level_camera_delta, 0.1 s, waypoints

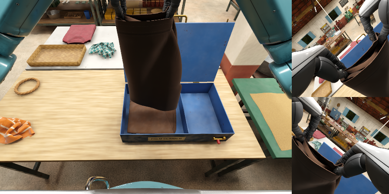R 65 184 455, -21 96 17, -16 -20 97, 0, tips 15 37 125, 21 50 125, 6 51 126. L -72 180 456, 10 98 20, -13 21 -97, 0, tips 16 -36 124, 21 -49 125, 3 -47 122. Base. Head 0 52. Camera 800, 0 79 61, 100 0 0

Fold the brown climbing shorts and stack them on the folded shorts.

R500498508501501500500t507545474i496471483m499486492 L500500508500500500500t505458477i496529483m503508496 B500500500 E500499
